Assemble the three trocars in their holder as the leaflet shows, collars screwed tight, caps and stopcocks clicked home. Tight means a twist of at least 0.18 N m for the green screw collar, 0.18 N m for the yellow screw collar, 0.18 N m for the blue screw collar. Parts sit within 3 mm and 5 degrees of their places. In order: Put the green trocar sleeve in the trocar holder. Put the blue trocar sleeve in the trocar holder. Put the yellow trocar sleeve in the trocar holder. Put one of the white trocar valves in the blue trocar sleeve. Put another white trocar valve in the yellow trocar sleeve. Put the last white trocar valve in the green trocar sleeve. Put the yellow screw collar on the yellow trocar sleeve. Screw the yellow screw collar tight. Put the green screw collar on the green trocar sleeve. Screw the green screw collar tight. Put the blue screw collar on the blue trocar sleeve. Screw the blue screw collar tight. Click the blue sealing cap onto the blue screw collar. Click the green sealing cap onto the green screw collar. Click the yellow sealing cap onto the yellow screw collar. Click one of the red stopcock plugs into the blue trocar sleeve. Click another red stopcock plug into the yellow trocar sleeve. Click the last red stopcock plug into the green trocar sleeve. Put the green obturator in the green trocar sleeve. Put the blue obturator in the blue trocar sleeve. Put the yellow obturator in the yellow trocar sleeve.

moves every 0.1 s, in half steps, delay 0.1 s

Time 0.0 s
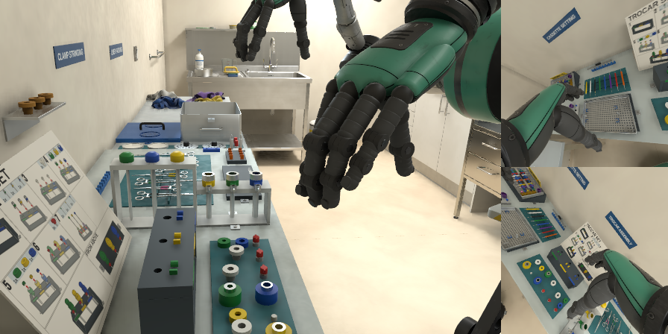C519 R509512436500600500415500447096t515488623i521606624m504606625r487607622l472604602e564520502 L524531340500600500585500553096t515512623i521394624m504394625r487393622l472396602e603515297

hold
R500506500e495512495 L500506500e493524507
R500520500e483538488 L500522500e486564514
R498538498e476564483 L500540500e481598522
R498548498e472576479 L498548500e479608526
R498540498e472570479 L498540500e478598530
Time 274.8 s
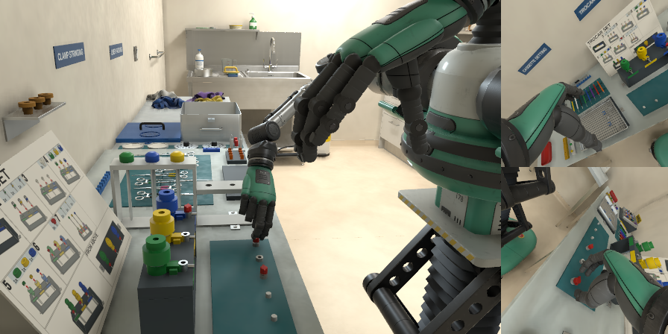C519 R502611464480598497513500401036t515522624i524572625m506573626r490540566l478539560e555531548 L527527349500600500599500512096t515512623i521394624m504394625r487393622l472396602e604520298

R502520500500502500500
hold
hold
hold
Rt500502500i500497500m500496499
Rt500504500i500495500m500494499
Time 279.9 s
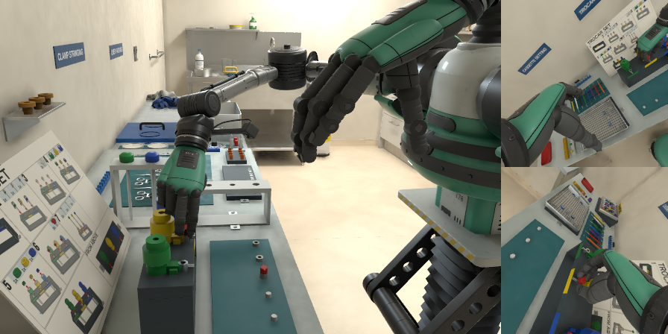C519 R471585416486599500500500400012t515532624i524558626m506559625r490543556l478542551e519525510 L527527349500600500599500512096t515512623i521394624m504394625r487393622l472396602e605519299

Rt500498500i499502500m500502500
Rt500498500i500503500m500503500
Rt500495500i500508500m500507500r500500501l500499501
Rt500490500i500515499m500513500r500498503
Rt500493500r500499506l500499504
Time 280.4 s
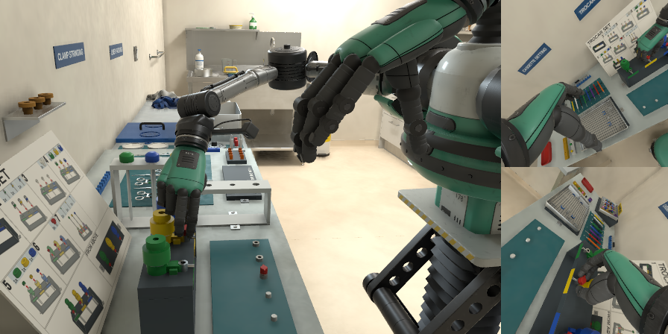C519 R471585416486599500500500400019t515528624i523562626m506563625r490542556l478542551e519525510 L527527349500600500599500512096t515512623i521394624m504394625r487393622l472396602e605519299

Ri500506500m500506500r500499504l501498506
Rm500501500r500500503
Rm500499500r500500502l500500503
Rr500500502l500500502
Rr500500502
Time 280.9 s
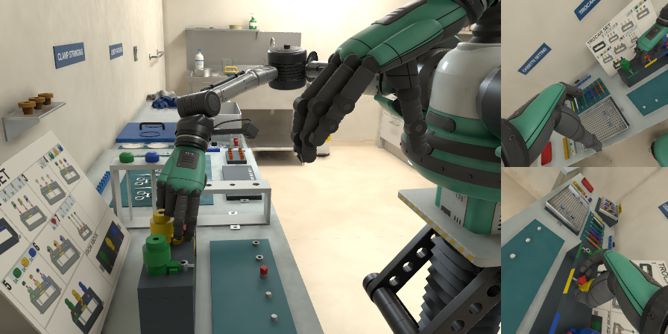C519 R471585416486599500500500400037t515521624i523573626m506572625r490540563l478540558e519525510 L527527349500600500599500512096t515512623i521394624m504394625r487393622l472396602e605519299

R500496500r500500502l501499502
R500482498r500500502e498488498
R501470490500498498500r500500502e495480489
R504476470500488498500
R505488456500478498500
R506504466500482498500
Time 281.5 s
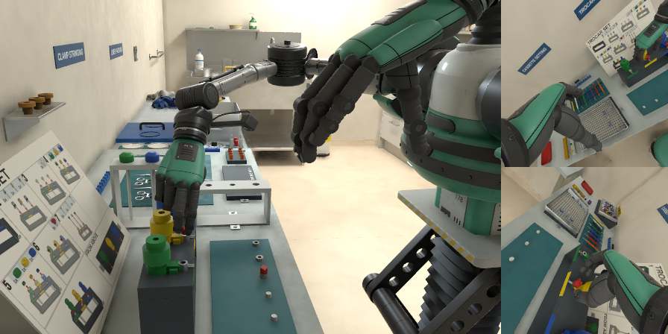C519 R471581414487599499504500400036t515521624i523573626m506572625r490540566l479539560e518522508 L527527349500600500599500512096t515512623i521394624m504394625r487393622l472396602e604520298

R500508486
R500520500
R500528504
R501540506
R499548506
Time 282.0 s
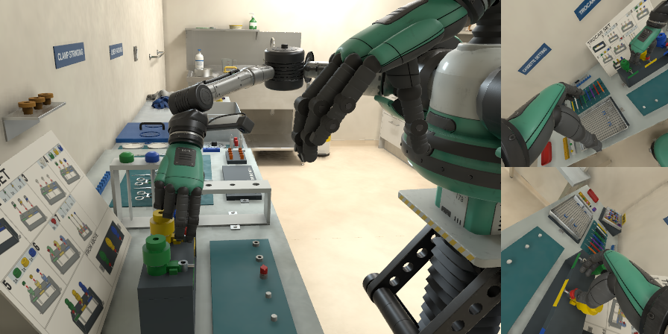C519 R471582409487599498511500401036t514521624i523573626m506572625r490540566l479539560e516525503 L527527349500600500599500512096t515512623i521394624m504394625r487393622l472396602e604520298

R498548504t503499501
hold
Rt505499502
hold
R495540505t506500503
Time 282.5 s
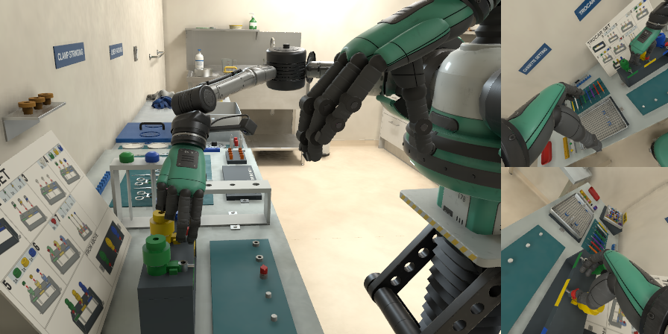C519 R472583409486599500511502401036t512521623i523573626m506572625r490540566l479539560e516525503 L528527349499600500599501512096t515512623i521394624m504394625r487393622l472396602e604520298

R495514505
R497486506t507499502e503494510
R507476509
R524478517t502499500
R553502532498500504500t497500499
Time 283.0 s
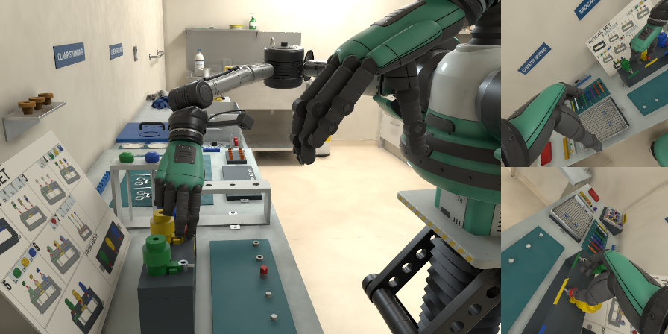C519 R472580410487599500511501401036t518521625i523573626m506572625r490540566l479539560e516523504 L526527349500600500599500512096t515512623i521394624m504394625r487393622l472396602e604520298

R573528545497500506500
R583552550497498506500t497500499e537506575
R582564552499498506500
R580568552499500506500
R580570552500500504500
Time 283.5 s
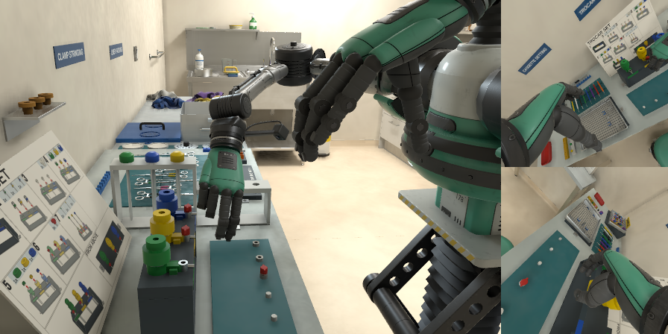C519 R489588421483598498512500401036t515521624i523573626m506572625r490540566l479539560e524524520 L527527349500600500599500512096t515512623i521394624m504394625r487393622l472396602e604520299

R575566545500500504500
R566560538
R543548525e518512518
R519536512
R504520502
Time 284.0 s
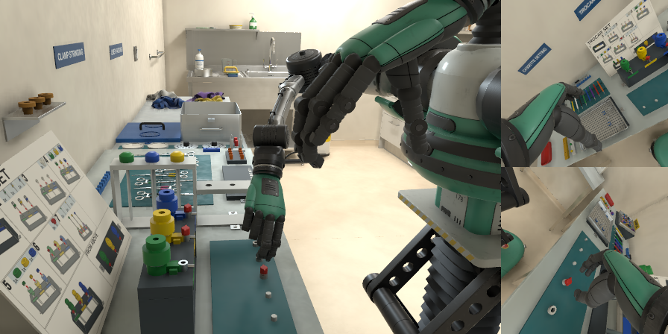C519 R506604431480598497512500401036t515521624i523573626m506572625r490540566l479539560e533529532 L527527349500600500599500512096t515512623i521394624m504394625r487393622l472396602e604520298

R500508500
hold
hold
R500516500500500502500
R500532500
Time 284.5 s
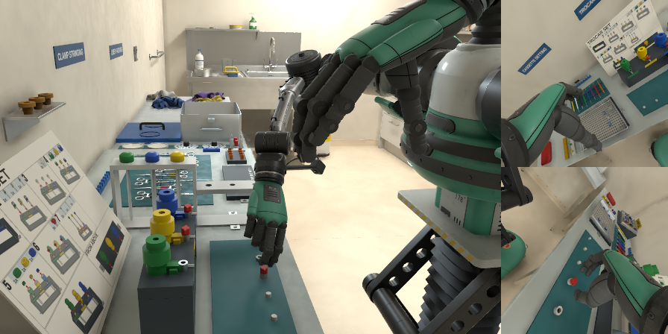C519 R506607432480598498512500401036t515521624i523573626m506572625r490540566l479539560e533529532 L527527349500600500599500512096t515512623i521394624m504394625r487393622l472396602e604520298

R500538500
R500532500498502500500
R500520502
hold
hold
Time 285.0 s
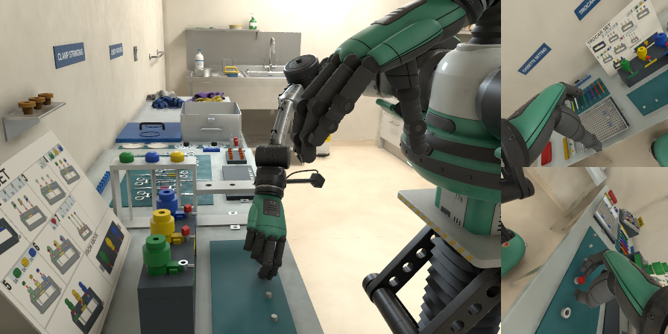C519 R506614432479598497511499401036t515521624i523573626m506572625r490540566l479539560e532533530 L527527349500600500599500512096t515512623i521394624m504394625r487393622l472396602e604520298

hold
Rt500503500i500497500m500498500
Rt500505500i500494500m500495500
hold
R500500500t500504500i500494500m500495500
Rt500504500i500494500m500495500
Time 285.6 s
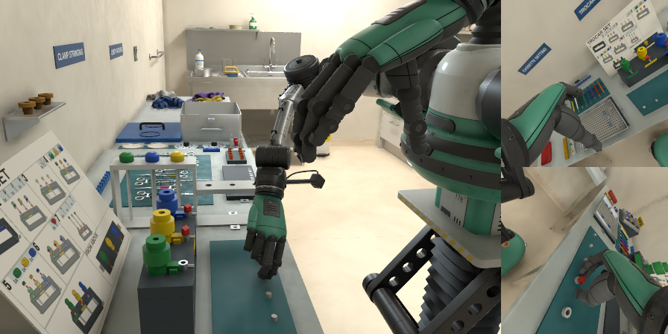C519 R506614432479598497511499401028t515525624i523568626m506568625r490540566l479539560e532533531 L527527349500600500599500512096t515512623i521394624m504394625r487393622l472396602e604520298

Rt500504500i500494500m500495500
Rt500504500i500494500m500495500
Rt500504500i500494500m500495500
Rt500504500i500494500m500495500
Rt500499500i500499499m500495500
